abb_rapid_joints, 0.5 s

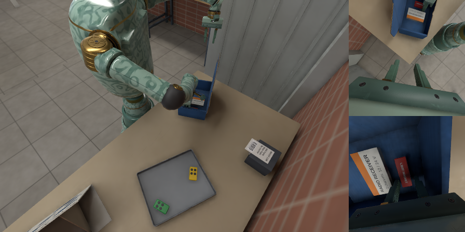R joints 80 20 -117 98 89 -72 112, 375 -78 20, 0 0 -100, -8 -100 0, 37. L joints 84 58 -76 106 130 -105 -14, 450 252 270, -2 -26 -97, -100 6 1, 39. Torso joints 388. Base. Camera 428 -728 836, -12 57 -81, 98 18 -2
T_ROB_R: MoveAbsJ [79.5,19.8,-117.3,98.3,88.8,-72.4,112.4], vmax, fine, tool0;
T_ROB_R: g_MoveTo 37.0;
T_ROB_L: MoveAbsJ [84.1,58.4,-75.7,105.6,130.3,-104.5,-14.2], vmax, fine, tool0;
T_ROB_L: g_MoveTo 39.3;
Set_torso [388.5];
Set_base [0.0,0.0,0.0];

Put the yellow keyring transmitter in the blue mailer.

T_ROB_R: MoveAbsJ [89.9,24.9,-115.2,109.9,97.9,-78.5,113.5], vmax, fine, tool0;
T_ROB_L: MoveAbsJ [84.2,58.3,-75.8,105.5,130.3,-104.5,-14.2], vmax, fine, tool0;
Set_base [0.0,-0.2,0.0];
